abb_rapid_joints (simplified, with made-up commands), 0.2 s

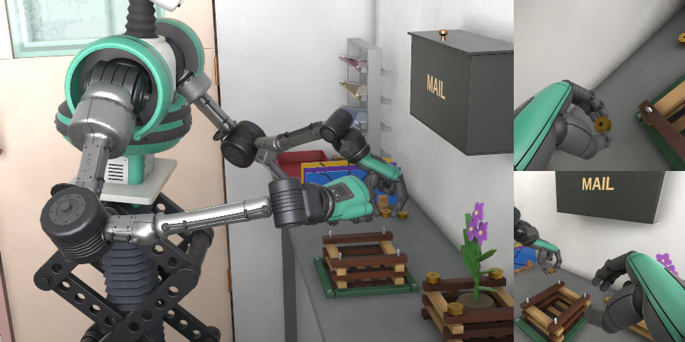R joints -6 54 18 104 118 -59 -30, 454 -297 212, 7 70 -71, 84 34 43, 32, tips 15 23 125, 24 71 126, 6 70 125, -10 40 66, -22 39 59. L joints 40 10 -42 94 5 -84 43, 556 19 95, 0 0 -100, -100 0 0, 19, tips 15 -31 124, 24 -65 125, 6 -66 125, -10 -42 56, -22 -42 51. Torso joints 248. Base. Camera 402 -1432 641, -8 95 -29, 100 8 -4
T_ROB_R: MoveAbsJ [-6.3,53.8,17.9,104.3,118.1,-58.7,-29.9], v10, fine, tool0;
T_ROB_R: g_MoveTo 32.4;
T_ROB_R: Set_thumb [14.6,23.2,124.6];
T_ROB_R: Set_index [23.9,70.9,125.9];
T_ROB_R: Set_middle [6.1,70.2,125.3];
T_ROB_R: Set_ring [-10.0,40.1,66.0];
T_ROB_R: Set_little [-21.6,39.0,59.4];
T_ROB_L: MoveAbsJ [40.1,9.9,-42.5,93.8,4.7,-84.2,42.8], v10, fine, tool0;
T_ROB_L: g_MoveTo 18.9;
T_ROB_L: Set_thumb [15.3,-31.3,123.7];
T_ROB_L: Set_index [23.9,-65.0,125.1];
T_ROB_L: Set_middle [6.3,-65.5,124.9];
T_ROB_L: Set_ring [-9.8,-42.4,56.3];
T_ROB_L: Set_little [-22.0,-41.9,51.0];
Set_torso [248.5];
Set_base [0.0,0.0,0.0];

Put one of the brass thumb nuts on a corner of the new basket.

T_ROB_R: MoveAbsJ [-6.4,53.7,17.9,104.3,118.1,-58.7,-30.0], v10, fine, tool0;
T_ROB_R: g_MoveTo 32.6;
T_ROB_R: Set_thumb [14.8,23.2,124.6];
T_ROB_R: Set_index [23.9,71.1,125.9];
T_ROB_R: Set_middle [6.0,69.8,125.3];
T_ROB_R: Set_ring [-10.0,40.0,65.3];
T_ROB_R: Set_little [-21.3,38.9,59.5];
T_ROB_L: MoveAbsJ [45.2,2.1,-48.3,87.1,-1.7,-91.6,56.7], v300, fine, tool0;
T_ROB_L: g_MoveTo 3.8;
T_ROB_L: Set_thumb [15.3,-37.3,122.0];
T_ROB_L: Set_index [23.6,-62.5,124.2];
T_ROB_L: Set_middle [6.1,-61.3,123.0];
T_ROB_L: Set_ring [-9.9,-41.9,56.8];
T_ROB_L: Set_little [-21.3,-41.2,51.4];
Set_base [-0.1,-0.1,0.0];
